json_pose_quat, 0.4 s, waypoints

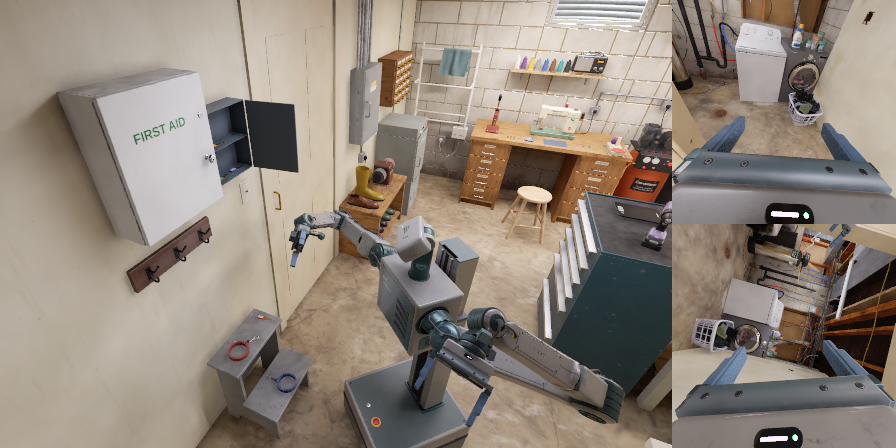R 452 -255 1169, 40 92 -4, -29 17 94, 110. L 328 515 1309, 81 45 -38, 52 -84 11, 110. Camera 694 828 2051, -29 -78 -56, -94 35 0
{"right": {"position": [0.452, -0.255, 1.169], "rotation": [0.254, 0.026, 0.722, 0.643], "gripper": 0.110}, "left": {"position": [0.328, 0.515, 1.309], "rotation": [0.106, -0.791, -0.258, -0.545], "gripper": 0.110}}

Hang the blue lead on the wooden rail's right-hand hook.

{"right": {"position": [0.525, -0.282, 1.118], "rotation": [0.152, 0.319, 0.459, 0.815]}, "left": {"position": [0.328, 0.515, 1.308], "rotation": [0.106, -0.790, -0.258, -0.545]}}
